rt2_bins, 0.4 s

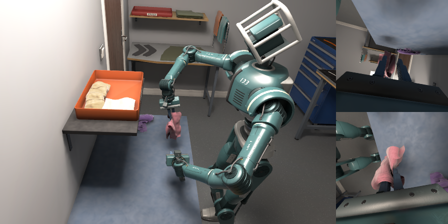R 411 -123 214, -22 7 -97, 97 1 -22, 9. L 400 74 121, 7 -90 -43, 100 8 1, 29. Base. Camera 506 1023 1028, -5 -83 -56, -100 2 6

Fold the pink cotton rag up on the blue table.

0 129 128 132 128 124 127 242 132 89 113 126 129 129 189 128 128 128
